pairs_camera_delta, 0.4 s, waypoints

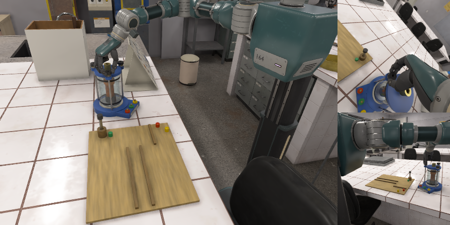R -254 -173 1009, -4 83 55, -86 25 -45, 20, tips 16 30 124, 24 63 125, 7 65 125, -10 42 56, -22 41 51. Base. Camera 644, 4 -83 -55

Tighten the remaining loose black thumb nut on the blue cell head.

position x=-1 y=+0 z=+0 rotation rx=-0.9 ry=+22.3 rz=+15.0 grip=-14 thumb thumb_x=+2 thumb_y=+28 thumb_z=-12 index index_x=-2 index_y=-15 index_z=-5 middle middle_x=-1 middle_y=-14 middle_z=-7 ring ring_x=+1 ring_y=-1 ring_z=+0 little little_x=+1 little_y=-1 little_z=+1 | base forward=+0 left=+0 turn_left=+0.0
